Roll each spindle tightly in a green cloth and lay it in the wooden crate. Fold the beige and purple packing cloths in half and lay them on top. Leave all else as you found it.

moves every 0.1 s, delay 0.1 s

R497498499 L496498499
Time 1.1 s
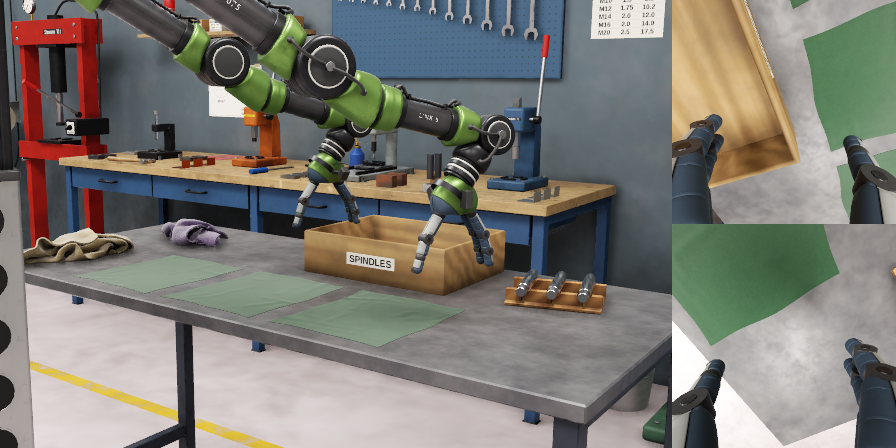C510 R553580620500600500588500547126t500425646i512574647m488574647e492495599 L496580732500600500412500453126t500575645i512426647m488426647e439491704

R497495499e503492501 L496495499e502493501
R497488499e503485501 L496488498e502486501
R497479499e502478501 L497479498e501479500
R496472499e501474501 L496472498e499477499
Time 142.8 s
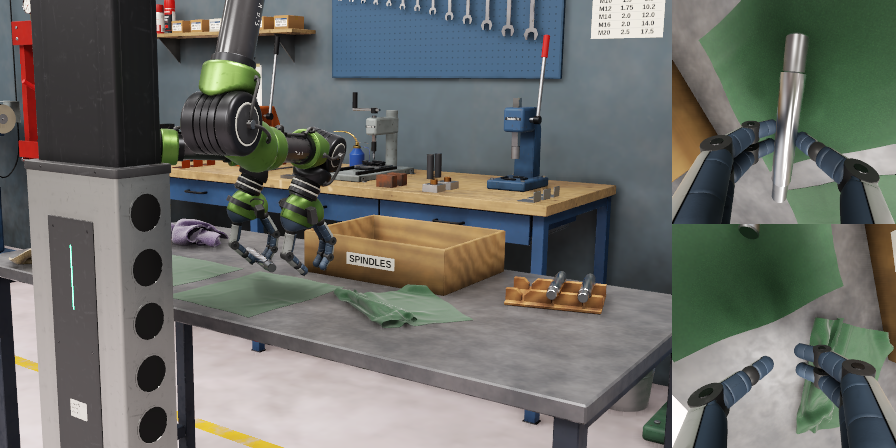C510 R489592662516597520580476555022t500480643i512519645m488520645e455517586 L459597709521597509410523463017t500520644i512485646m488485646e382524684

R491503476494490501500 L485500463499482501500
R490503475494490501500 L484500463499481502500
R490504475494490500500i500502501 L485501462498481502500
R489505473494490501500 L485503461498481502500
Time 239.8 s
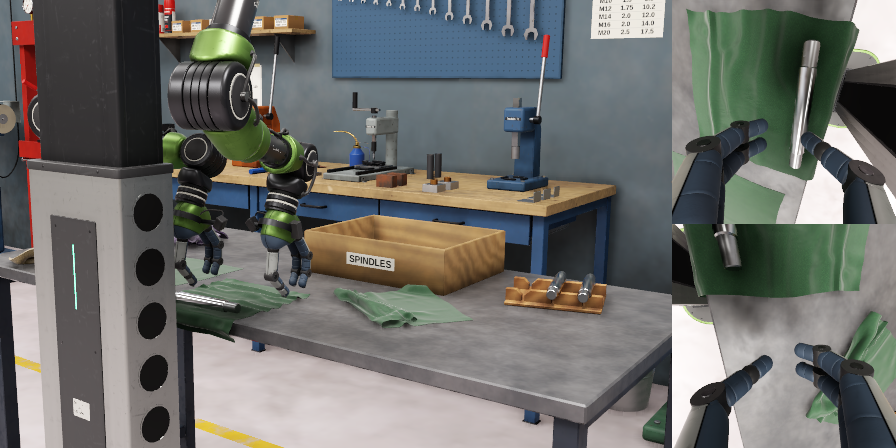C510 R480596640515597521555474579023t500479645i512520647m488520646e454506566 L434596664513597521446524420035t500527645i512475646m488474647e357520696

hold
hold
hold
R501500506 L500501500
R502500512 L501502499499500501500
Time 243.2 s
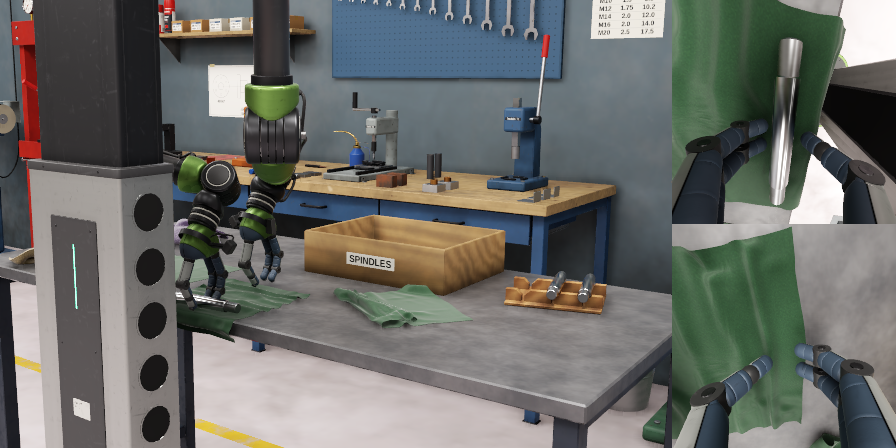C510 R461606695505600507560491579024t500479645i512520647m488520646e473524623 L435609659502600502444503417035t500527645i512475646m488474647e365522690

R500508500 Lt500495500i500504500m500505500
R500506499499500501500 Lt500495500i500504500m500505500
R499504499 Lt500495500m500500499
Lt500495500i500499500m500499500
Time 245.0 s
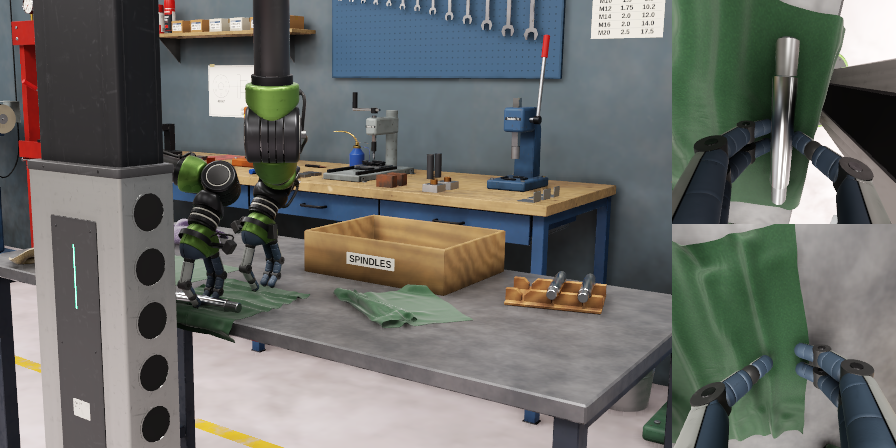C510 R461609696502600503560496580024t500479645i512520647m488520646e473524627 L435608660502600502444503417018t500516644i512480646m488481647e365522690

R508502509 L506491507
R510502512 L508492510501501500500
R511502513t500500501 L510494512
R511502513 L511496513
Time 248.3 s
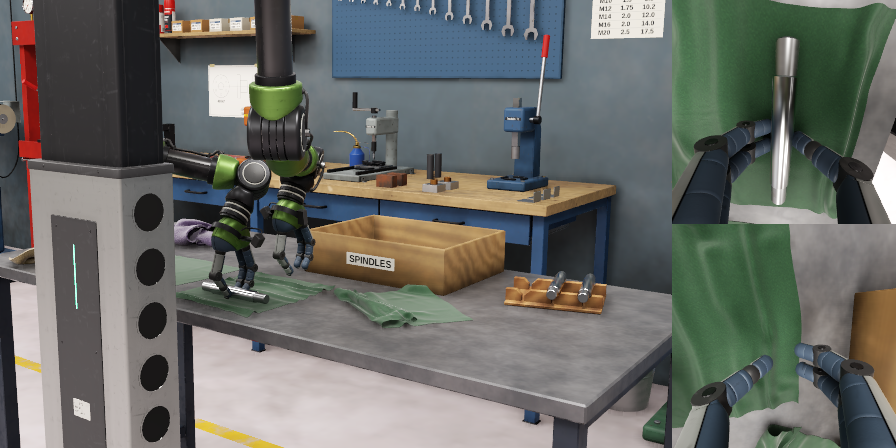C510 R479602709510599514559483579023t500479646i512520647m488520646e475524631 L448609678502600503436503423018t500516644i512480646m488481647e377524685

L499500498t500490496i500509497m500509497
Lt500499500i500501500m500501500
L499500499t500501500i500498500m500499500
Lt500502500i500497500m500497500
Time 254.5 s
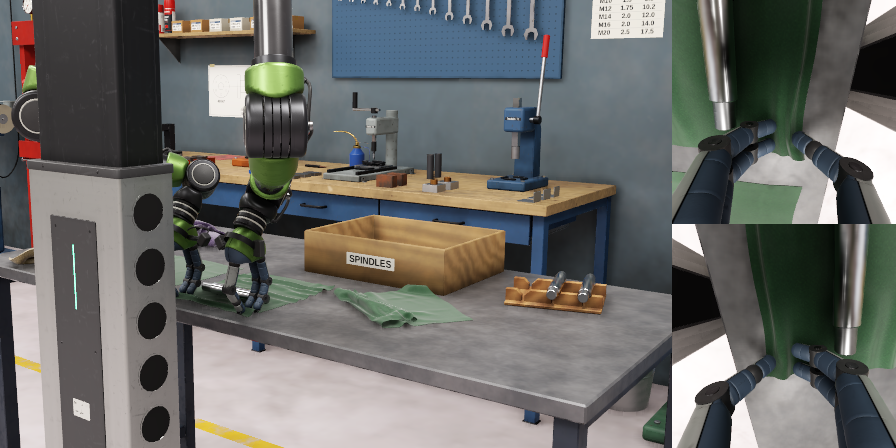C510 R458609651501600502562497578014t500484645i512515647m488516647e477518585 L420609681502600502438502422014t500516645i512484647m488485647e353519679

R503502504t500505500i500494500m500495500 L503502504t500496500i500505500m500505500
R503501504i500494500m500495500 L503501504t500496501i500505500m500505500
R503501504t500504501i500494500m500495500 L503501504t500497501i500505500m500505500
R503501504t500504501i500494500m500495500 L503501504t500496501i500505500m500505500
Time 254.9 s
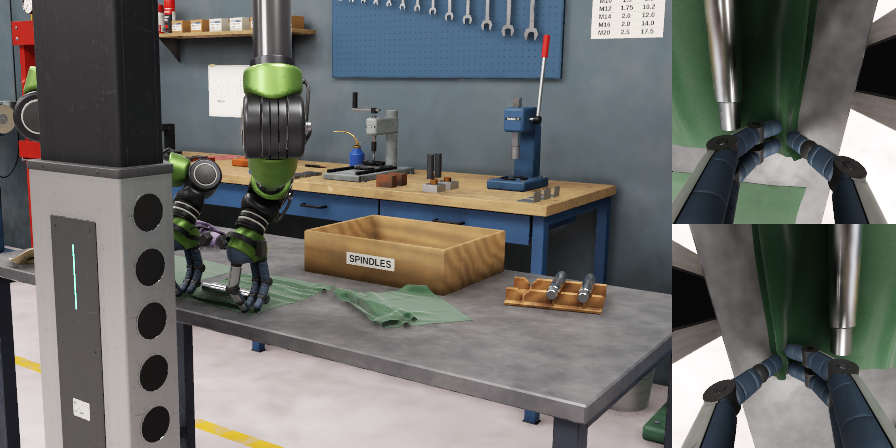C510 R459609652501600502562497578002t500490645i512509647m488510647e476518586 L421609682502600502438502422003t500511645i512490647m488490647e354519679

R503502503t500504500i500494499m500495500 Lt500496500i500505500m500505500
Rt500505500i500494499m500495500 L502502502t500496500i500505500m500505500
Rt500501500m500494500 Lt500495500i500505500m500505500
Rt500504498i500495498m500497498 L500502501t500499500i500504500m500503500
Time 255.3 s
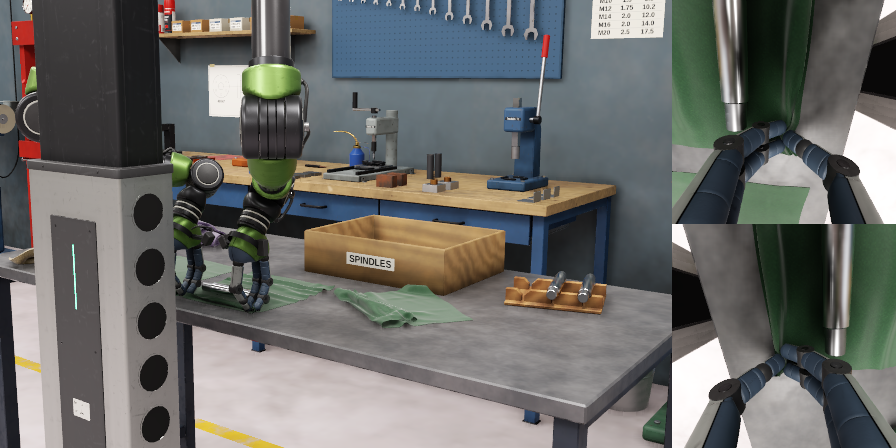C510 R459609653501600502562497578000t500492646i512505648m488506647e476519586 L422609683502600502438503422000t500507646i512494647m488495647e354519679

Rt500513494i500489495m500490495 Lt500491496i500507497m500507497
Rt500520489i500483491m500485492 Lt500483491i500514493m500514493
Rt500522488i500482490m500483491 Lt500478488i500518491m500518491
Ri500482491m500484492
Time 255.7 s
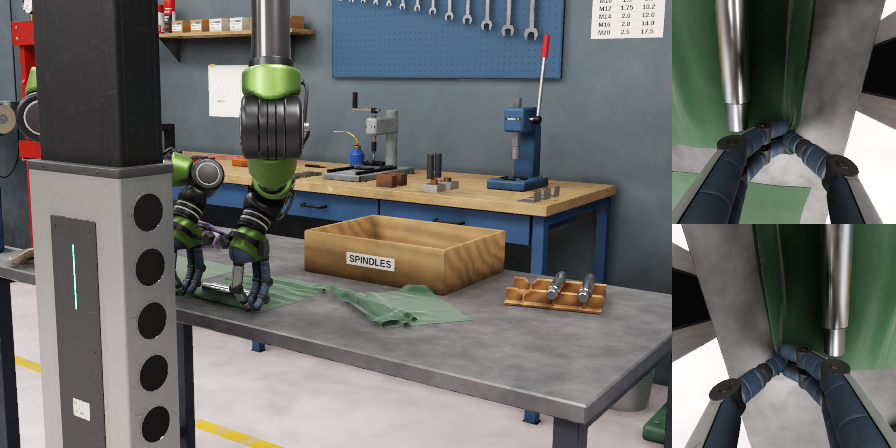C510 R460609653501600503562497578000t500493645i512504647m488504647e475519586 L422609683502600502438503422000t500507646i512496647m488496647e355519679

R501501500 Li500517491
R501498501 L500499502m500517491
R502495503 L500495504
R504490505 L502491506
R505487506 L504487507
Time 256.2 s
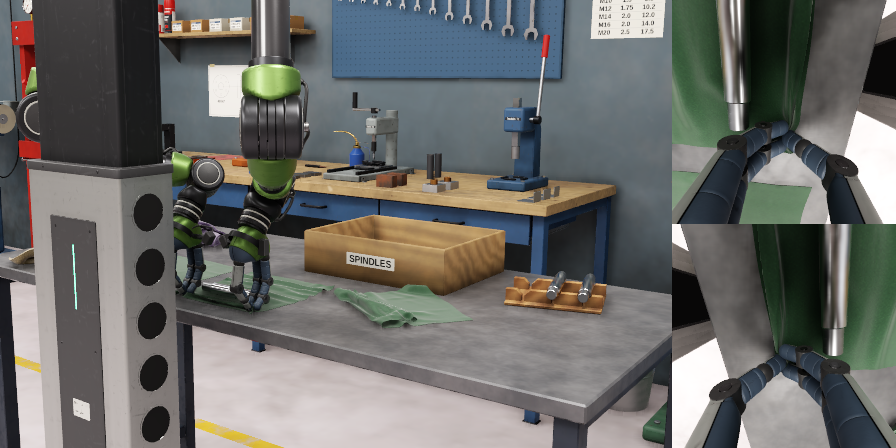C510 R460609653501600503562497578000t500494645i512504647m488504647e475519587 L422609683502600502438503422000t500507646i512496647m488497647e355519678

R506485507 L505485508
R506486508 L506485508
R505490506 L504489506
hold
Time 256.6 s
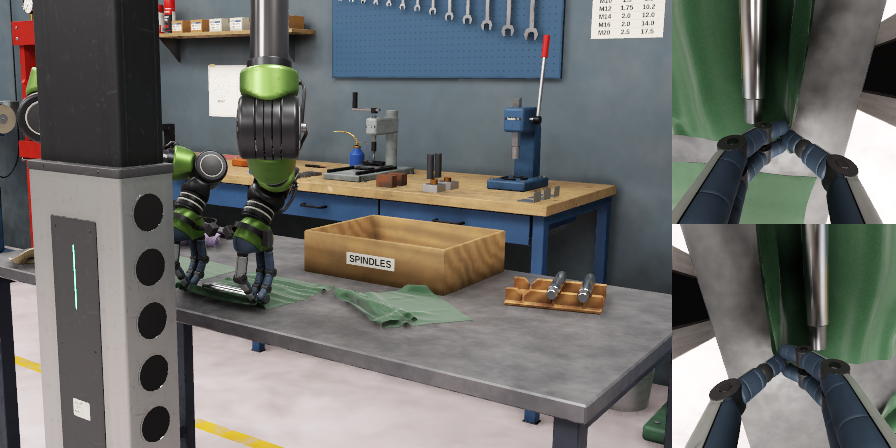C510 R461605655501600503562497578000t500494645i512503647m488504647e474519587 L423605686502600502438503422000t500507646i512496647m488497647e355519677

R501498501
hold
hold
L500500500
R502498502 L502498503
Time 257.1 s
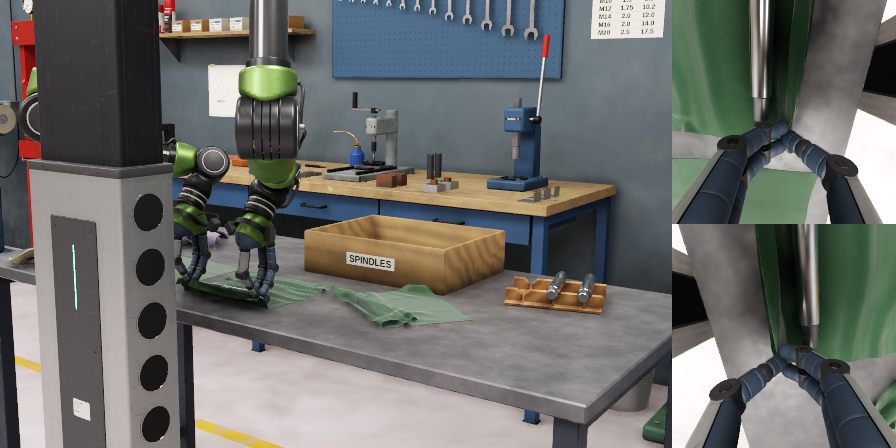C510 R462603657502600503562497578000t500494645i512503647m488504647e474519587 L424603687502600502438503422000t500507646i512496647m488497647e356519677

R507495507500500499500 L504495507501500499500
R511493512501500499500 L508493511502500499500
R512493515502500498500 L510493513502500498500
R512496515 L511496514502500499500
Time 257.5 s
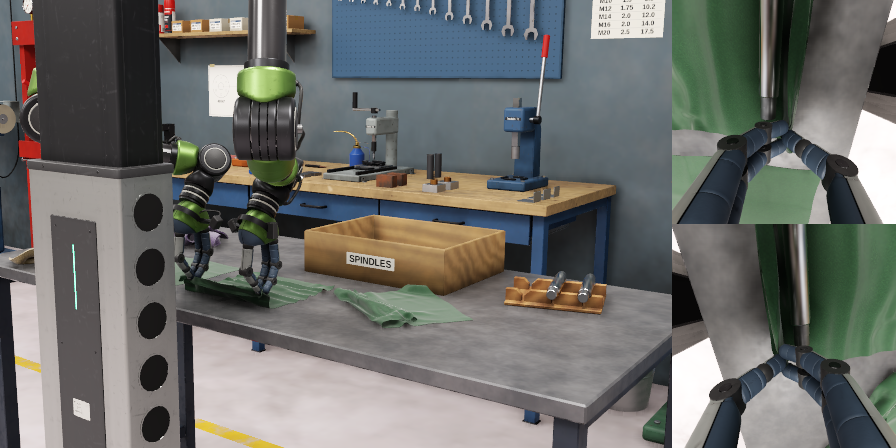C510 R464601659502600503562496578000t500494645i512503647m488504647e473519589 L426601689503600503438504422000t500507646i512496647m488497647e356520676

R512499515 L511499515
R512503514 L510503515
R510506512499500500500 L510506513499500501500
R509508511499500501500 L509508511
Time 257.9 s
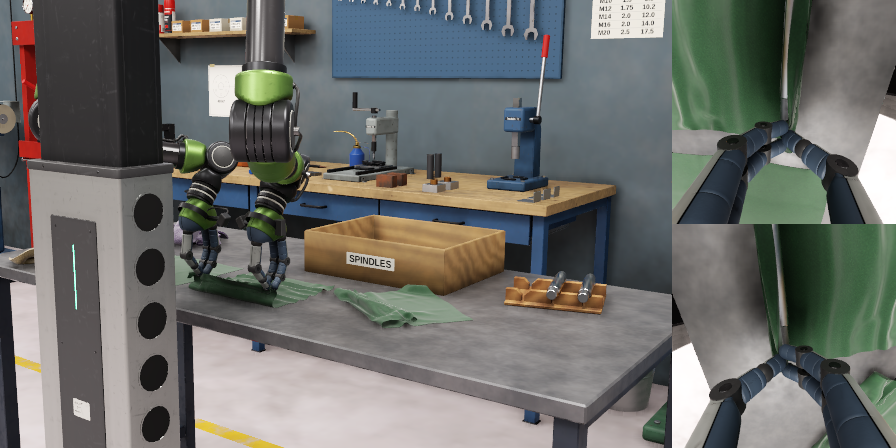C510 R468601664503600504562495578000t500494645i512503647m488504647e471521592 L430601694504600504438505422000t500507646i512496647m488497647e360521676

R507509509498500501500 L507509509
R506507507 L505507507499500501500
hold
hold
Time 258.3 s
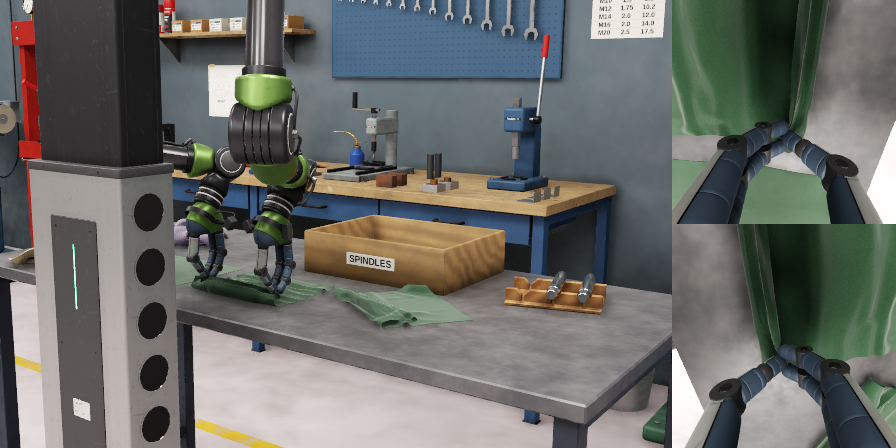C510 R471604667502600502562497578000t500494645i512503647m488504647e471522597 L432604697502600502438503422000t500507646i512496647m488497647e365522677

hold
hold
hold
R501501501 L500501501
R502502502501500500500 L502502502501500499500
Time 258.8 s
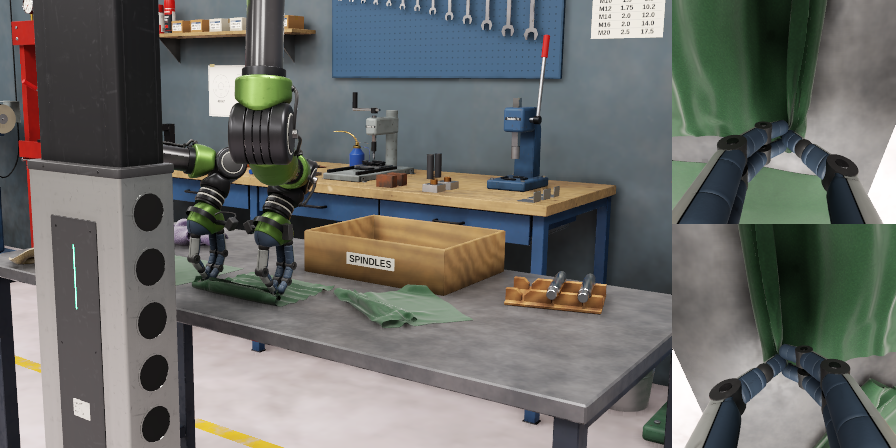C510 R471604667502600502562497578000t500494645i512503647m488504647e471522598 L432604697502600502438503422000t500507646i512496647m488497647e366522677

L502502503
hold
R500500500
hold
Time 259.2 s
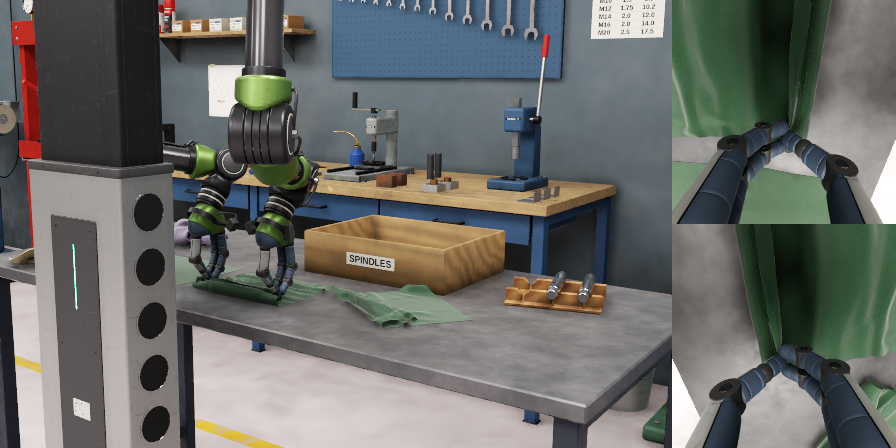C510 R471604668502600503562496578000t500494645i512503647m488504647e470522598 L433604698503600503438504422000t500507646i512496647m488497647e367522677

hold
R502500502500500499500t500518490i500485492m500487493 L501501502t500482490i500514492m500514492
R504501504501500499500t500505496i500497497m500498497 L503502504501500500500t500494495i500503496m500503496
R506502507t500491499i500511499m500510499 L505502507t500508499i500490499m500489499
R507503509501500499500t500486501i500515500m500515501 L507502509502500499500t500514500i500485500m500485500
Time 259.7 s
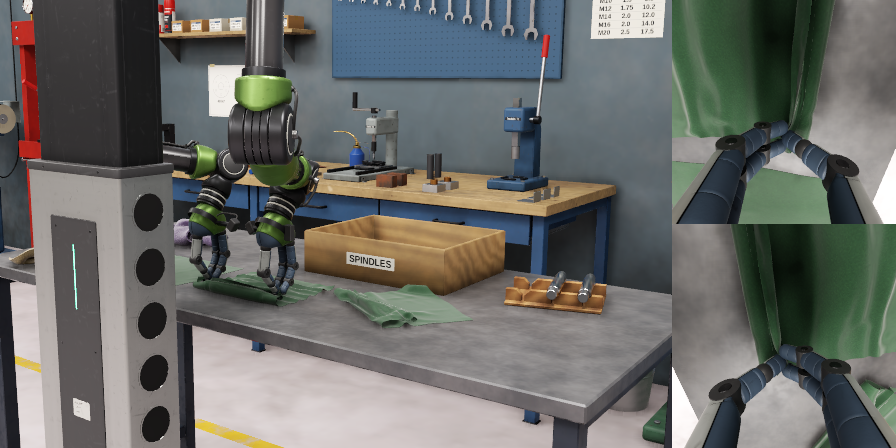C510 R472605669503600504562495578000t500494644i512504646m488505646e471522599 L433605699503600503438504422000t500507645i512495646m488496646e367522678

R508502510502500498500t500485501i500517500m500516501 L508502511t500516502i500484501m500483501
R509502511t500491501i500510501m500509501 L509502511502500498500t500509501i500491501m500491501
R509502512502500498500t500497500i500504500 L510502512503500498500
R509502512502500498500 L509502512503500498500
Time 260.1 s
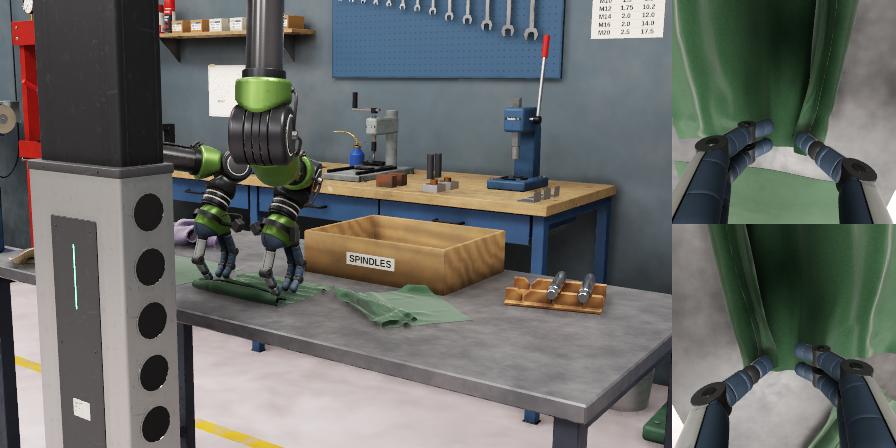C510 R475605672504600505562493578023t500479645i512520646m488519646e470523601 L436605702504600505438507422023t500521645i512481647m488481647e370523678

R509501512502500498500i500499500 L510501512t500499500
R510500512502500498500 L510500512502500498500
R510498512502500498500 L510498512
R509496511503500498500 L508496511502500498500
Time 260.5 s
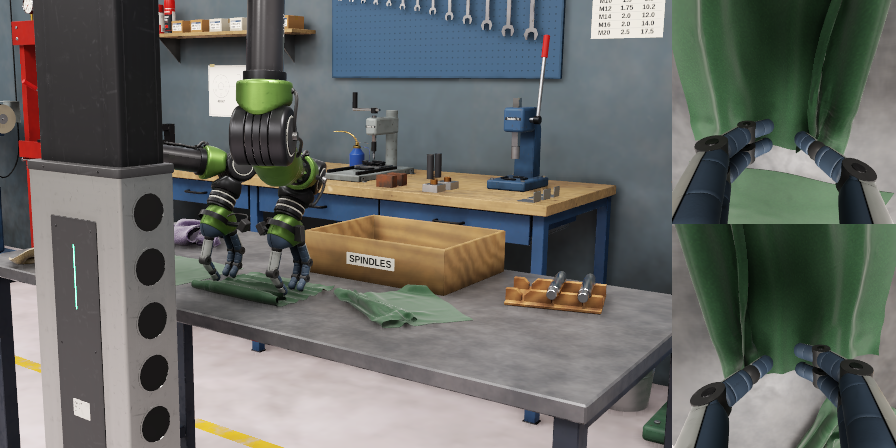C510 R478606676506600507562490578022t500479645i512519646m488519646e471523604 L439606707506600508438510422022t500520645i512481647m488481647e373523679

R506491509503500498500 L506491508503500498500
R504487506504500497500 L504487506504500497500
R502489503 L502489503
L501493501
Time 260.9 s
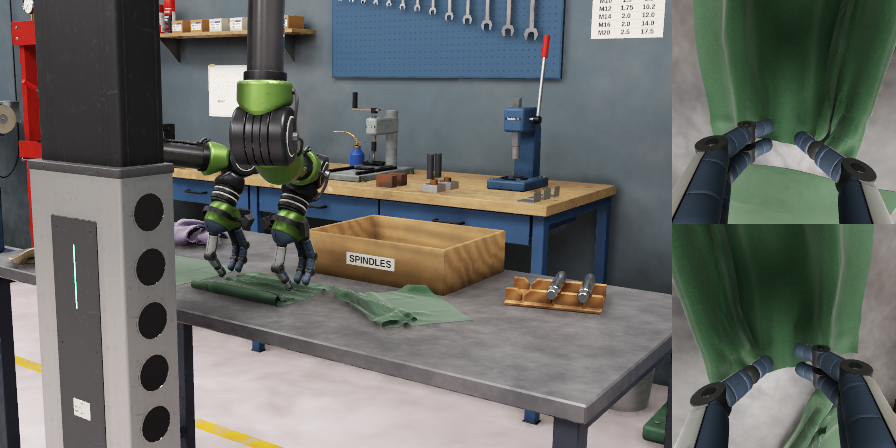C510 R480603680509599511562486577022t500479645i512519646m488519646e471524606 L442603710509599511439514422022t500520645i512481647m488481647e373524680

hold
hold
R500499500
hold
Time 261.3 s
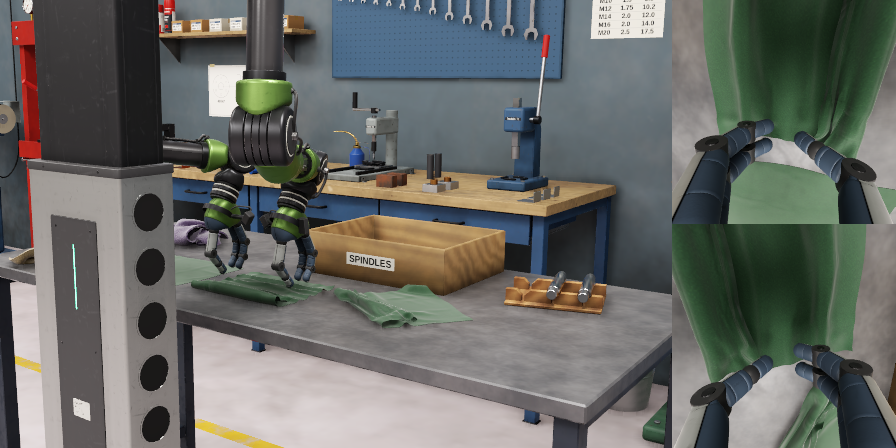C510 R481602680510599512562485577022t500479645i512519646m488519646e470523605 L442602710509599512439515422022t500520645i512481647m488481647e373524679

R499499499 L499500499
R498500497 L497500497 B502500500
R496500494 L496500495 B505500500
R495500492 L494500492 B508500500
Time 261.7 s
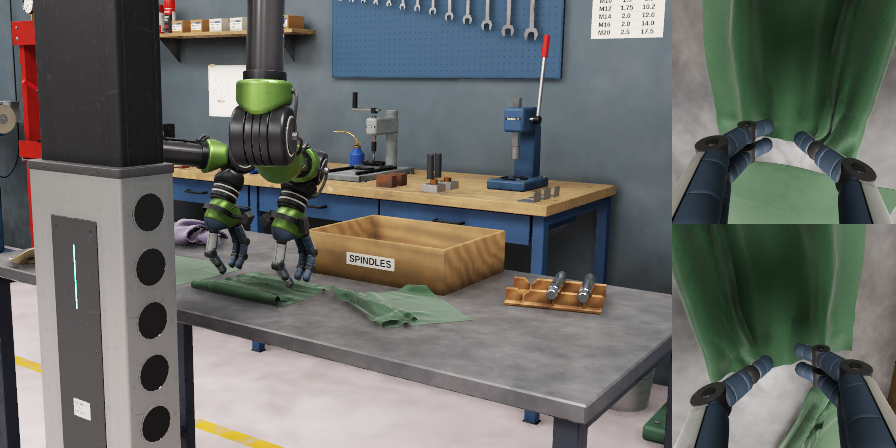C510 R481602680510599512562485577022t500479645i512519646m488519646e471523605 L442602710509599512439515422022t500520645i512481647m488481647e373523679

R493500491 L494500491 B511500500
R492500490 L492500489 B513500500
R490500487 L491499487 B514500500
R489500485 L489500485 B515501500
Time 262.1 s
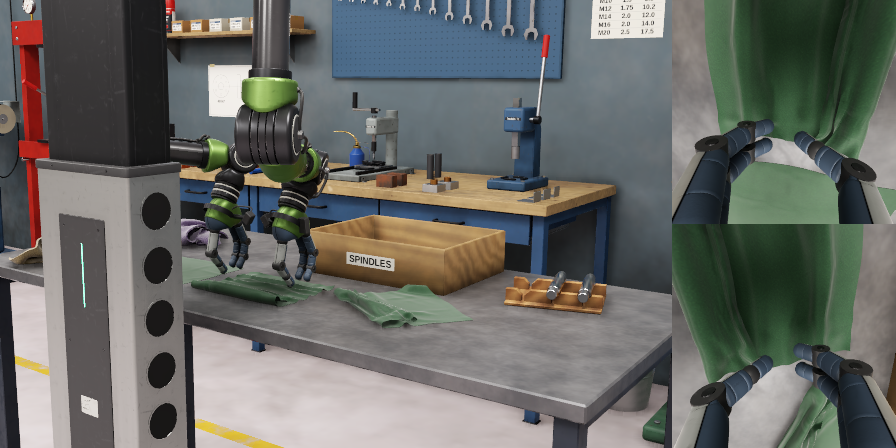C510 R481602680510599512562485577022t500479645i512519646m488519646e473523605 L442602710509599512439515422022t500520645i512481647m488481647e373523682

R488499484 L488500483 B515501500
R487499483 L488500483 B516500500
R488500484 L487500484 B516500500
R489500483 L488499484 B516500500
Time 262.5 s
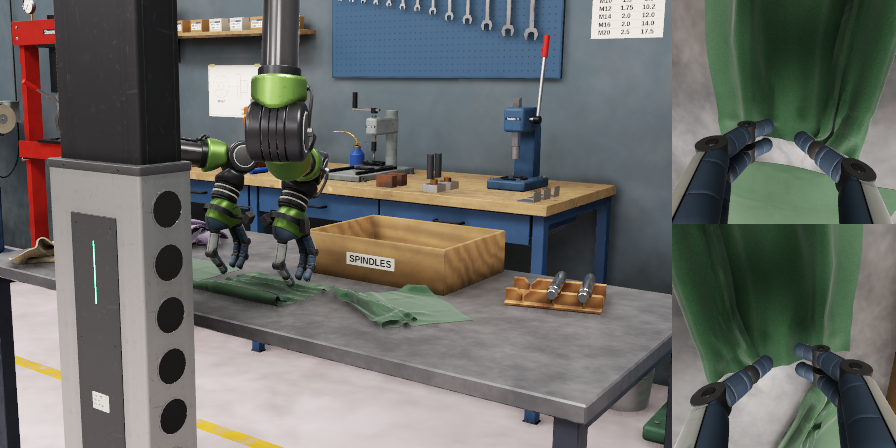C510 R481602681510599512562485577022t500479645i512519646m488519646e477522605 L442602710509599512439515422022t500520645i512481647m488481647e371522686

R490500485 L489500485 B514500500
R490500486 L491499487 B512500500
R491500488 L491500488 B510500500
R492500490 L492499490 B509501500
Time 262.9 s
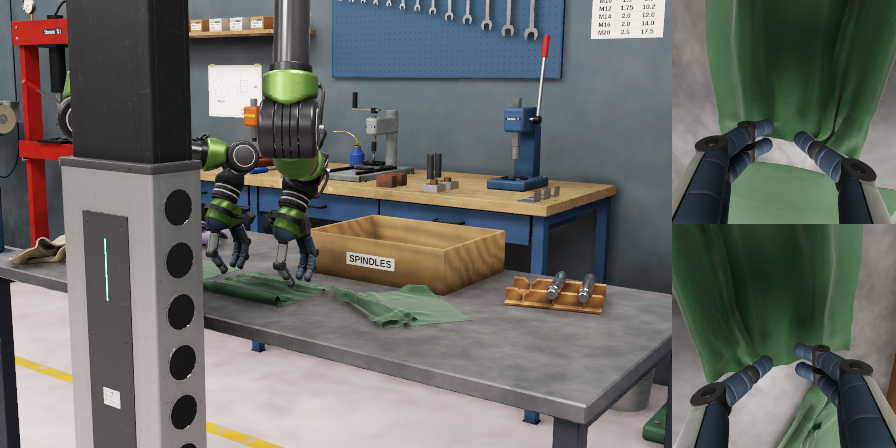C510 R481602680510599512562485577022t500479645i512519646m488519646e481520605 L442602710509599512439515422022t500520645i512481647m488481647e370521690

R494499492 L494500492 B506500500
B503500500
L498500497
R499500498
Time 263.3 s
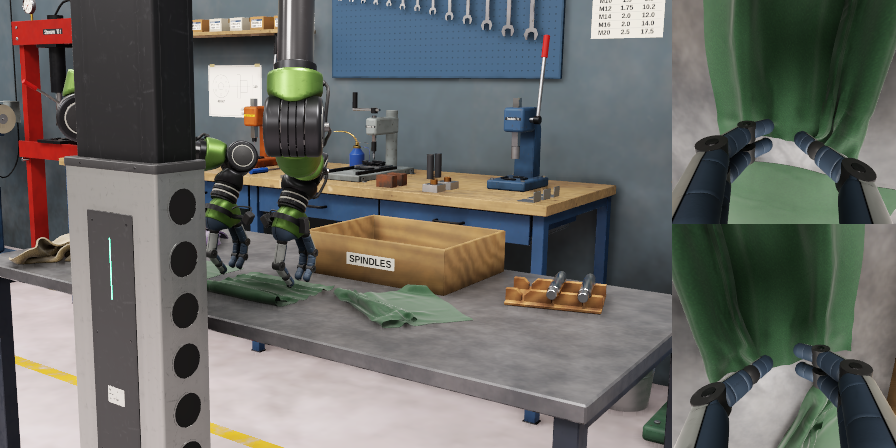C510 R481602680510599512562485577022t500479645i512519646m488519646e483520604 L442602710509599512439515422022t500520645i512481647m488481647e369520692

hold
hold
hold
hold
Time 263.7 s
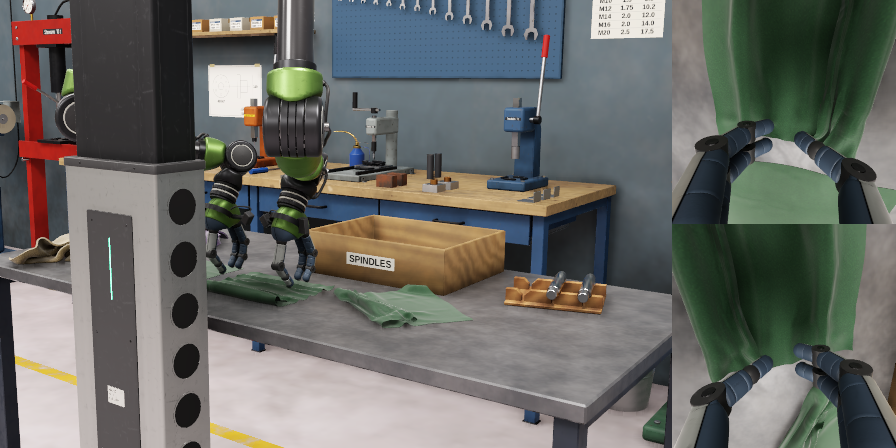C510 R481602679510599512562485577022t500479645i512519646m488519646e483520604 L442602709509599512439515422022t500520645i512481647m488481647e369520692

R498499500501500502500i500501500 L500499498498500499500t500501500
R495498499502499505500 L500498496495500497500
R492497498503499509500 L501497492492500494500
R489496498504498513500 L501497489489500492500
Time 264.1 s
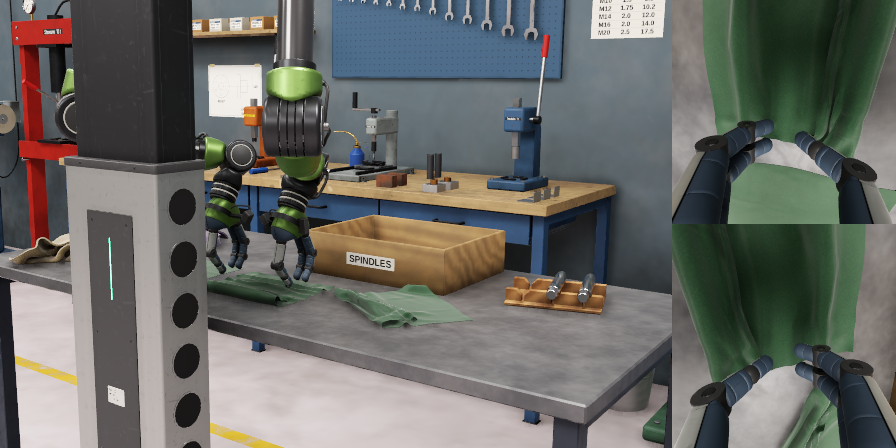C510 R480602680507599513562486577023t500479645i512519646m488519646e483519604 L442602709511599509439514422023t500521645i512481647m488481647e368520692

R487496498506498516500 L502496487487501491500
R485496498506498518500 L501496486485501490500
R484496498507497519500 L501495485484501489500
R484496498507497519500 L501496484483500489500
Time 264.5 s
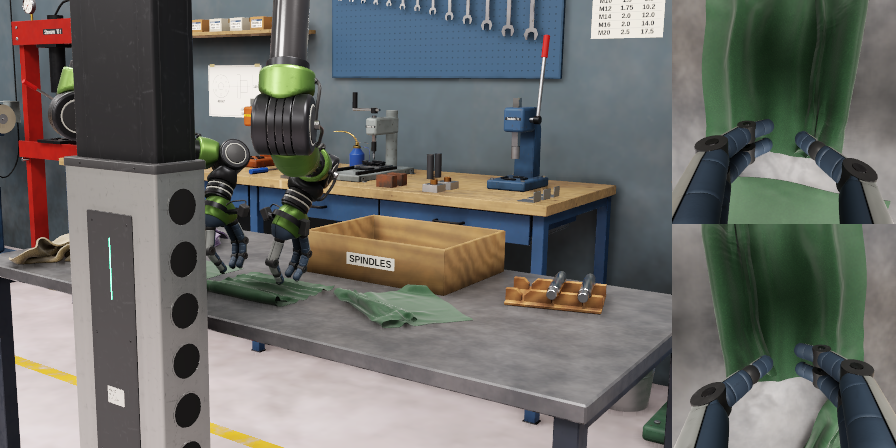C510 R475601679489598519562492578023t500479645i512520646m488519646e480519602 L443601704521598494439508421023t500521645i512481647m488481647e367519688

R483497497505498519500 L502497484483500490500
R482498496503498518500 L501499482483500493500
R481501495498499516500 L500502480484500498500
R480504494493499512500 L499504479486500503500
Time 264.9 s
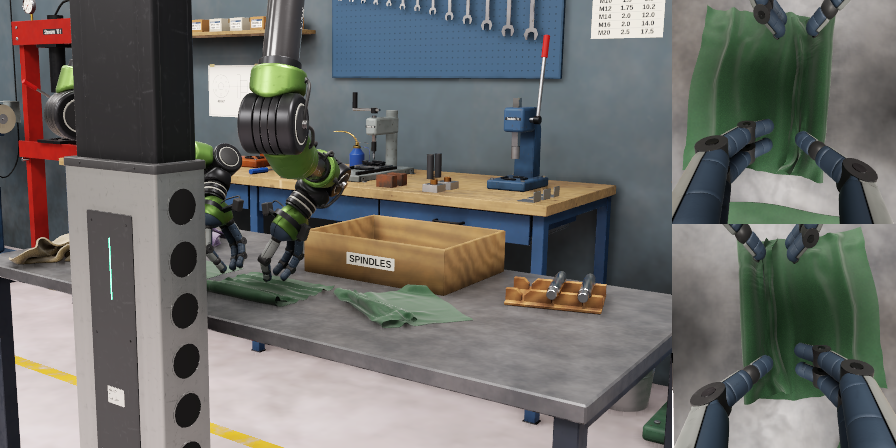C510 R469600678468592523561501580023t500479645i512520646m488519646e475518602 L443600698531592476440499420023t500521645i512481647m488481647e368518683

R482506495491500509500 L498505482489500506500
R486505495492500506500 L498505486492500506500
R491504497495500504500 L499503491495500504500
L499502495497500502500
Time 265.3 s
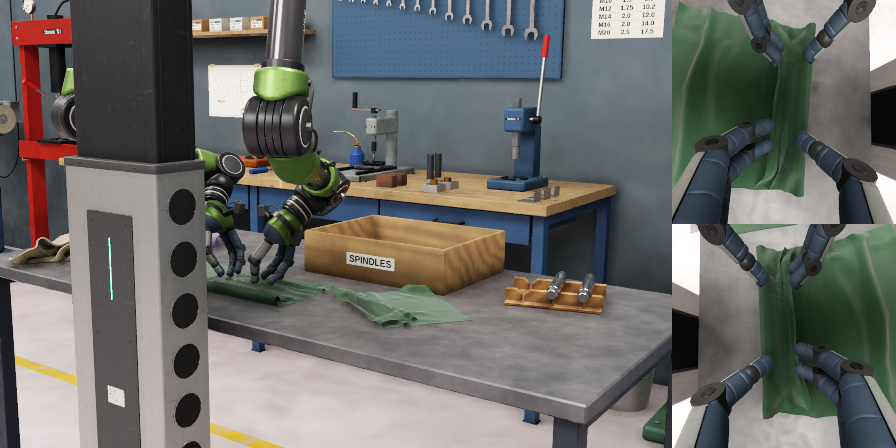C510 R463601676459590515560514579023t500479645i512520646m488519646e477519605 L443601693526590465440486421023t500521645i512481647m488481647e370520685

hold
hold
hold
hold
R500503499499500501500 L501503500499500500500
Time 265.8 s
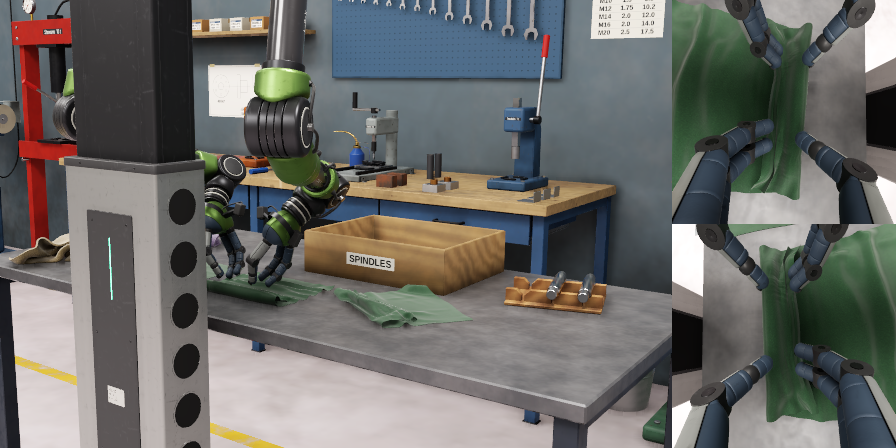C510 R462601676458590514559516579023t500479645i512520646m488519646e477520606 L443601692525590463441484421023t500521645i512481647m488481647e371520686

R500506499498500502500 L501507501499500501500
R500508499 L501509501498500502500
R500508500498500502500 L500508501498500502500
R500506500 L500506500498500502500
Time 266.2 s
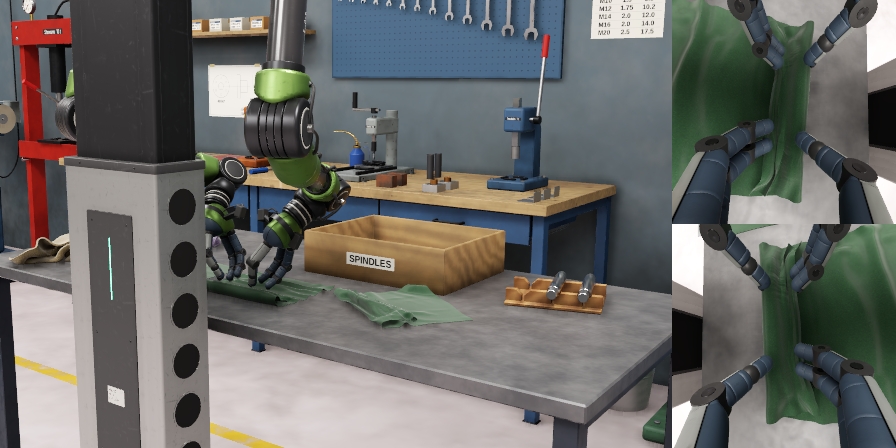C510 R462603676457589513559518579023t500479645i512520646m488519646e477520607 L443603692524589462441483421023t500521645i512481647m488481647e373520687

R500504500498500501500 L500504500498500501500
R499503498 L499503498t500499500
R498502497498500501500 L498502497499500501500
R497501496 L497502495
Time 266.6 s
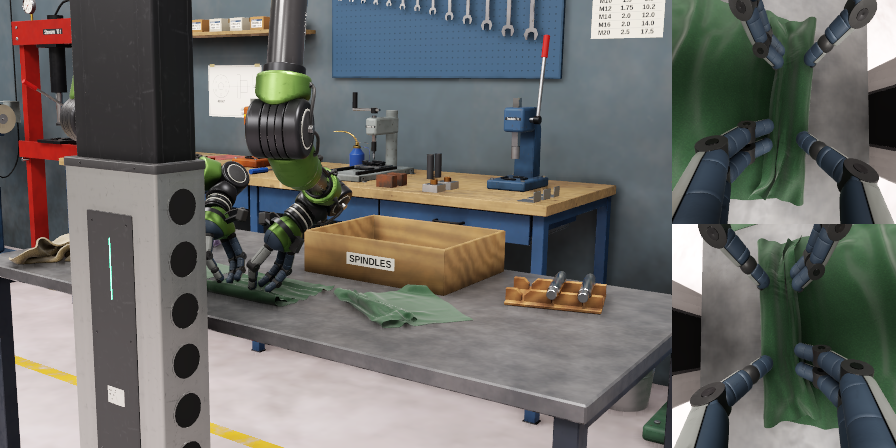C510 R462605676455589511559520578023t500479645i512520646m488519646e477521609 L443604692523589460441480422024t500522646i512481647m488481647e375521687

R496501495 L496502495t500498500
R496501495t500500501 L495502495
R496501495 L495501495
R496500495 L495502494t500499500
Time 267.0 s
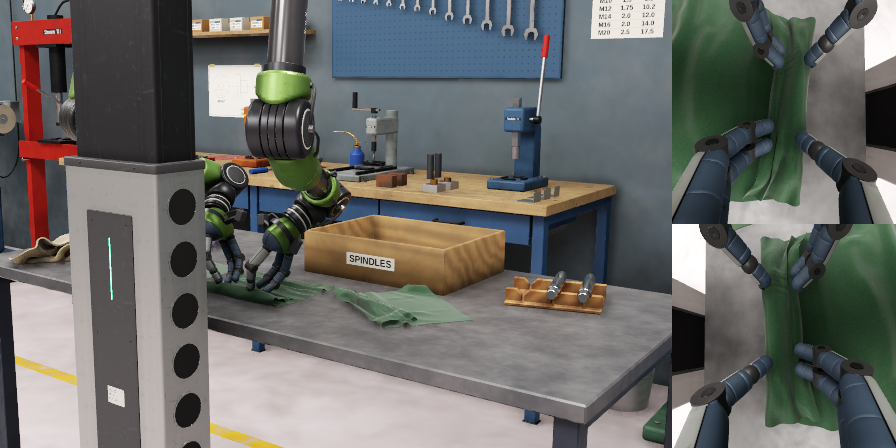C510 R461605674455589510559521578023t500479645i512520646m488519646e478521608 L442605691522589459441479422022t500520645i512481647m488481647e374521687

R496500495 L497501495500500500500
hold
L499500498t500501500
hold
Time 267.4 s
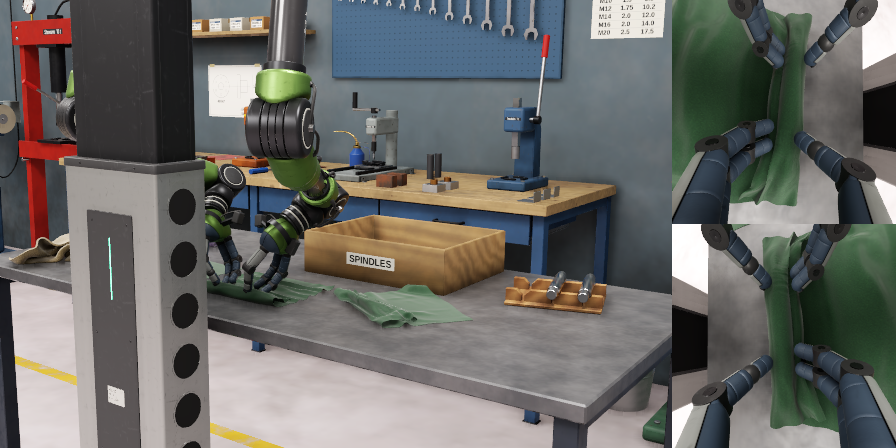C510 R460605673455589510559521578023t500479646i512520646m488519646e478520607 L441605689522589459441479422022t500520645i512481647m488481647e372520687

hold
hold
R500500500499500501500 L499499499499500501500
R500499500498500502500 L499499499498500501500
R499500499 L498500498498500501500
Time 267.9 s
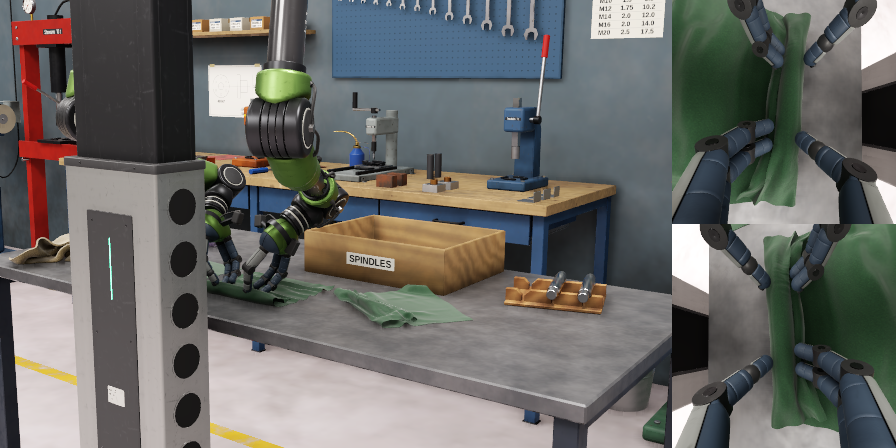C510 R460605673454588510559522578023t500479646i512520646m488519646e478520607 L440605689522589459441478422023t500521645i512481647m488480647e372520687

R499501498498500501500 L498501498498500501500
R498503498 L498502497
R498503498499500501500 L498503497499500501500
R498503498
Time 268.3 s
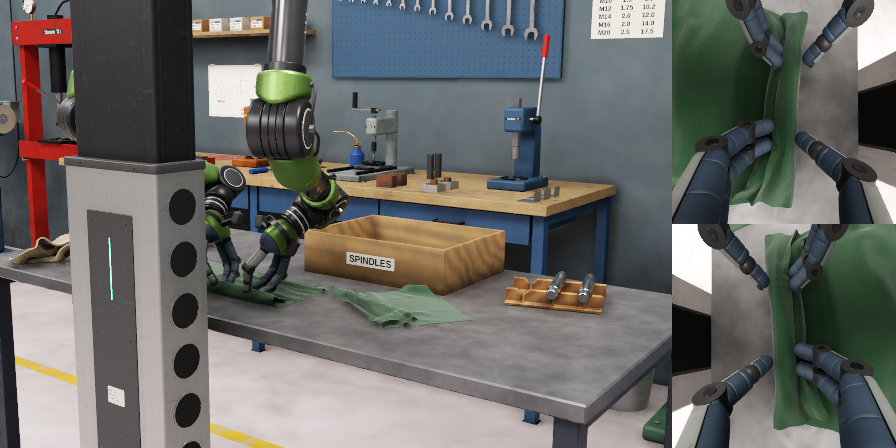C510 R460606672453588508558524578023t500479646i512520646m488520647e478520608 L440605688521588457441476423023t500521645i512481647m488480647e373521687

hold
hold
hold
R501499501501500499500 L501500502501500499500
R503498503503500498500 L503499504503500498500
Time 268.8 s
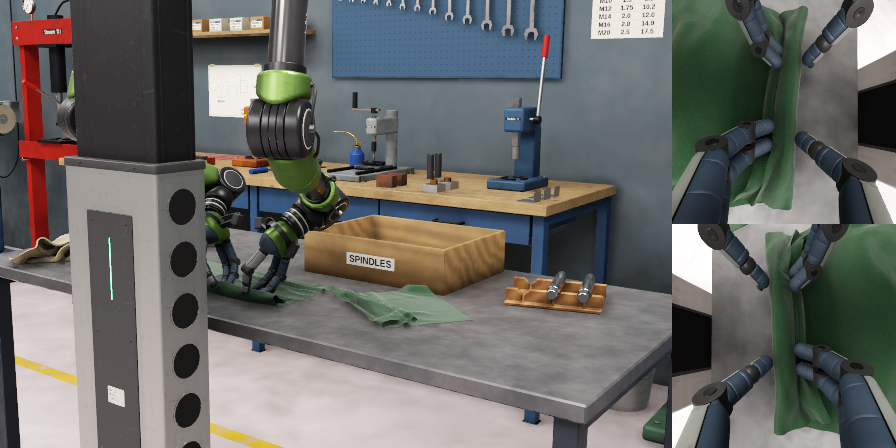C510 R459606672452588507558525577023t500479646i512520646m488520647e478521608 L440606688520588457442475423023t500521645i512481647m488480647e373521687

R504498505504500497500 L504498505504500497500
R505497506504500496500 L505497505504500497500
R504497505504500496500 L504497505504500497500
R504497505504500497500t500500499 L504497506504500497500
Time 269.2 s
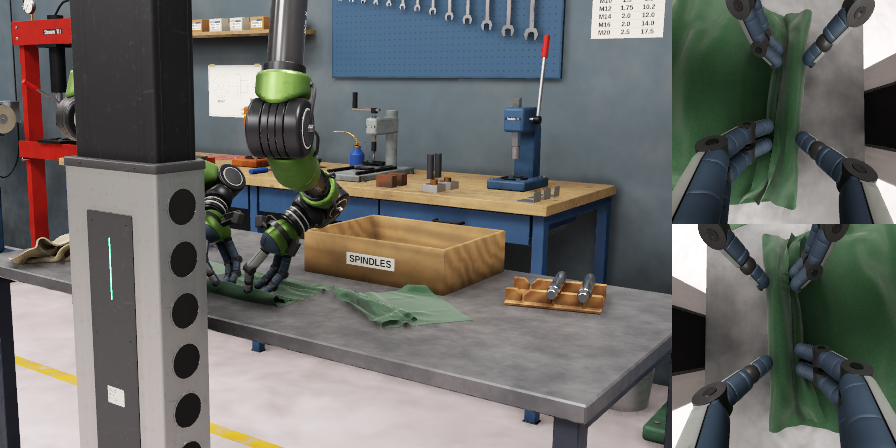C510 R461606673455589510559521578023t500479646i512520646m488520647e478520607 L441606689523589460441480422023t500521645i512481647m488480647e372520687

R504498505504500497500 L504498506504500497500t500499500
R505498506t500501499 L505498506
R505498506502500498500 L505498506502500498500
R505499506502500499500 L505498506502500499500
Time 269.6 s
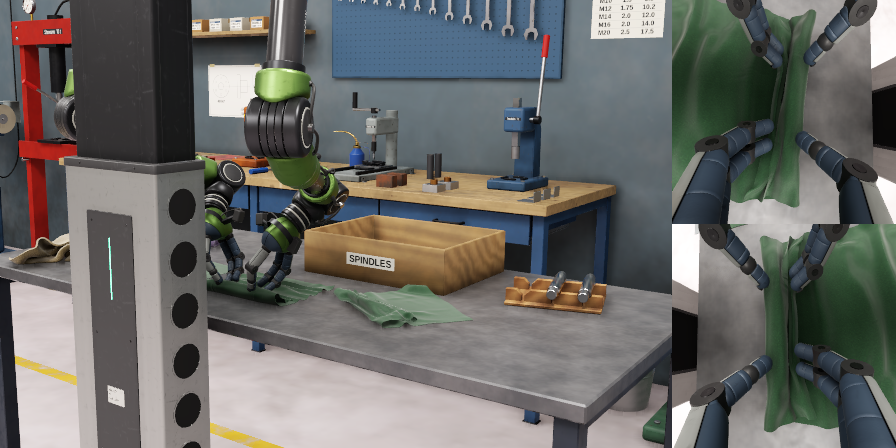C510 R462605675458590514559515579024t500479645i512520646m488520647e477520606 L442605691525590464440485421023t500521646i512481647m488480647e372520686

R505499506502500499500 L505499506502500499500
R505499506502500499500 L505499506502500499500
R505499506 L505499506502500498500
R505500506502500499500 L505500506
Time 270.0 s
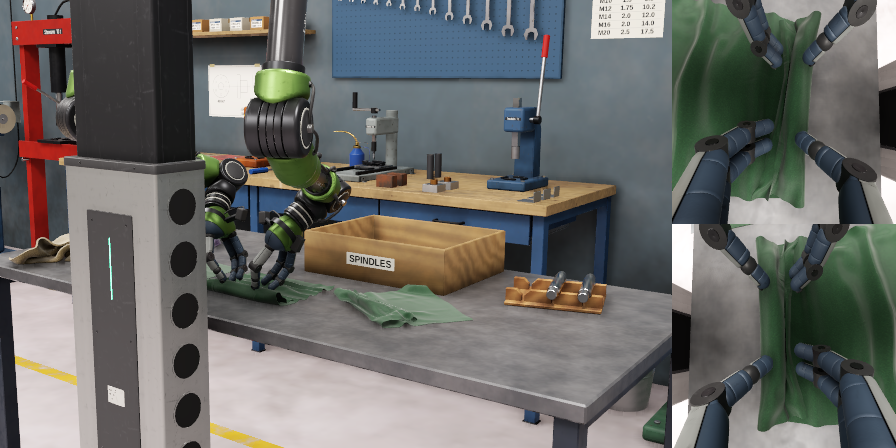C510 R464604678459590516559513579023t500479645i512520646m488520647e477520607 L444604693526590465440487421023t500521646i512481647m488480647e372520687

R505500506502500498500 L505500506502500498500
R505501506 L505501506
R505501506t500500501 L505500506502500499500
R504501506501500499500 L505501506
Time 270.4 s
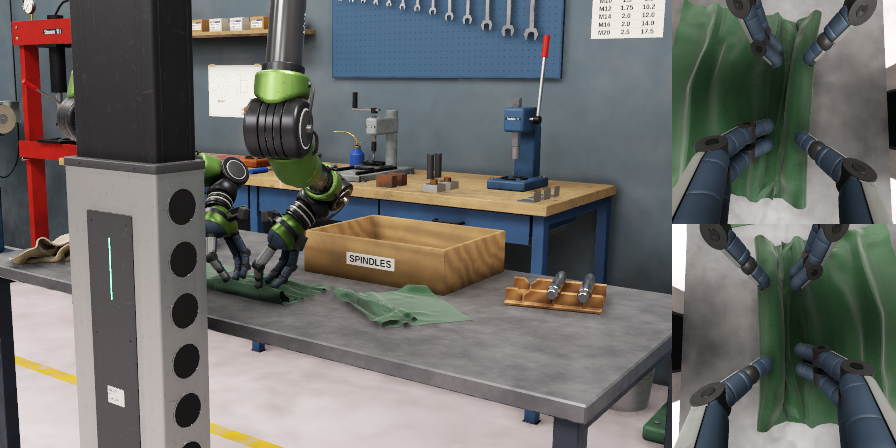C510 R466604679460590518560511580023t500479645i512520646m488520647e477520608 L446604695528590467440490421023t500521646i512481647m488480647e373521687

Rt500501501
hold
Rt500502500
R500501501 L500500500
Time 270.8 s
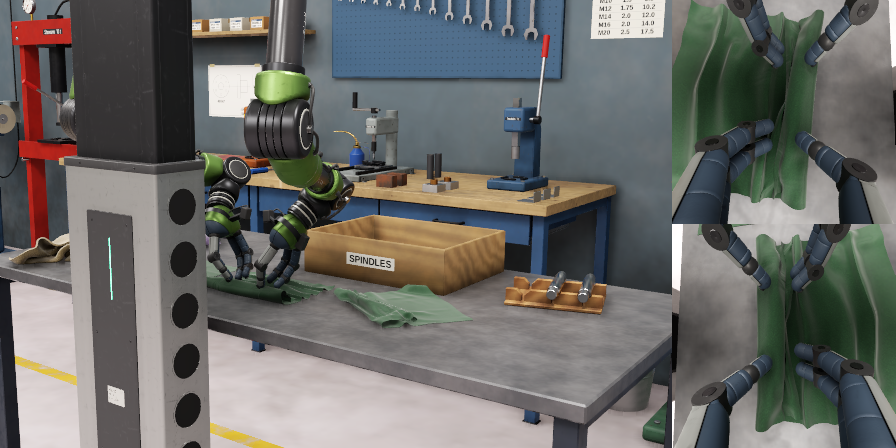C510 R466604681461590518560510580024t500478646i512520646m488520647e477521609 L447604697528590468440491421023t500521646i512481647m488480647e374521687

Rt500502499
hold
R500500500 L500499500
R499498499 L500497500
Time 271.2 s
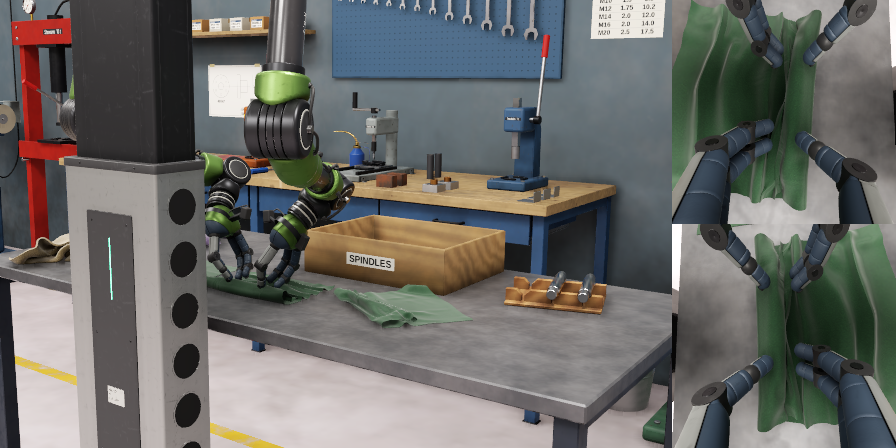C510 R467604681461590518560510580023t500480645i512520646m488520647e477521609 L447604697528590468440491421023t500521646i512481647m488480647e374521687

R498497499 L499496500
R498497499
Rt500499500
hold
